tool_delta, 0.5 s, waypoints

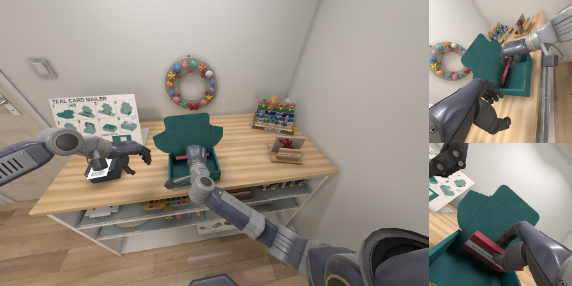R -100 493 464, -14 73 66, -15 -68 72, 8, tips 15 31 124, 24 55 125, 6 54 125, -10 42 56, -22 41 51. L -276 436 353, 3 100 4, -63 5 -77, 44, tips 15 -17 124, 21 -76 125, 4 -76 125, -12 -77 122, -28 -79 109. Base. Camera 1431, 0 67 74, 100 0 0

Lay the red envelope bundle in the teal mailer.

R500476524491500500492t502517495i498493497m499492496r500500500l500500500 L500500500500500502501t500501500i500500500m500499501r500500500l500501500 B500500500
